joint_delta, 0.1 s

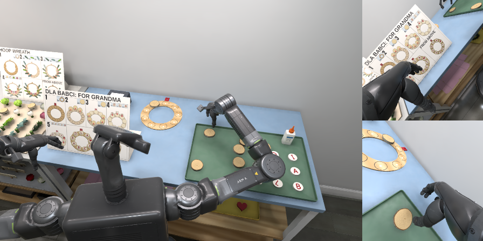R joints 104 77 -65 104 80 -77 24, 547 -403 65, 0 0 -100, 100 5 0, 64, tips 15 7 125, 24 87 125, 7 86 126, -10 40 66, -21 39 59. L joints 105 96 -42 130 120 -84 6, 340 308 146, 3 -3 -100, -79 61 -4, 96, tips 15 12 123, 21 -106 124, 4 -106 125, -13 -107 122, -28 -104 102. Torso joints 107. Base. Camera -246 -168 880, 70 -7 -71, -11 -99 -1

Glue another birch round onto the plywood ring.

R478610516506567526406501t500500500i500500500m500500500r500500499l500500500 L500499500500499499500500
